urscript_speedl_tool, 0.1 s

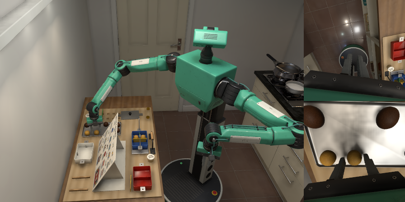R -390 1269 1403, 2 100 -8, 96 0 27, 48. L 290 965 838, 0 100 0, -95 0 31, 14. Base. Camera 1308, 1 57 82, 100 -2 0

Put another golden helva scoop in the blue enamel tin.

speedl(in_tool([0.000, 0.000, 0.000, 0.00, 0.00, 0.00]), a=5) # right
rq_move(145) # right
speedl(in_tool([-0.003, -0.002, -0.001, 0.00, 0.00, 0.00]), a=5) # left
rq_move(222) # left
set_base([0.000, 0.000, 0.00])
